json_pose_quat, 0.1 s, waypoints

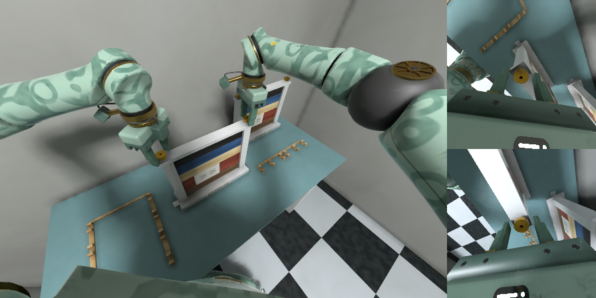R 592 -23 305, 0 0 -100, 88 47 0, 48. L 390 218 305, 1 0 -100, 99 -15 1, 48. Base. Camera 141 9 625, 67 8 -74, 12 -99 0
{"right": {"position": [0.592, -0.023, 0.305], "rotation": [0.000, -0.515, -0.857, 0.001], "gripper": 0.048}, "left": {"position": [0.390, 0.218, 0.305], "rotation": [0.003, 0.757, 0.653, 0.002], "gripper": 0.048}, "base": [0.000, 0.000, 0.000]}

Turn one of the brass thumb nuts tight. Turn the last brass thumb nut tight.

{"right": {"position": [0.592, -0.023, 0.306], "rotation": [0.000, -0.404, -0.915, 0.001]}, "left": {"rotation": [0.001, 0.670, 0.742, -0.002]}}
